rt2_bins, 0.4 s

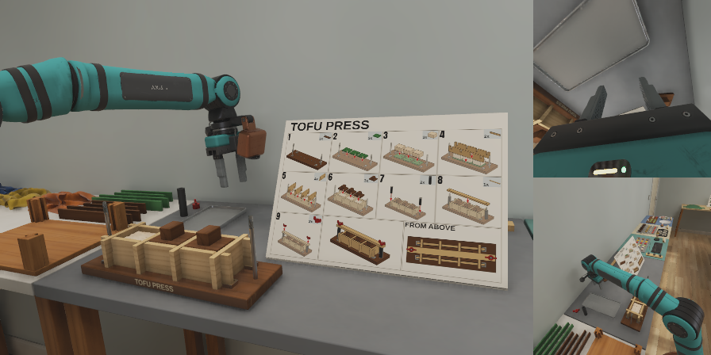R 837 -60 962, -1 -11 -99, 100 -3 -1, 58. Base. Camera 126 -773 1185, 75 63 -22, 63 -77 -7

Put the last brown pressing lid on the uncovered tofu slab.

0 176 76 119 121 128 114 121 128 128 128
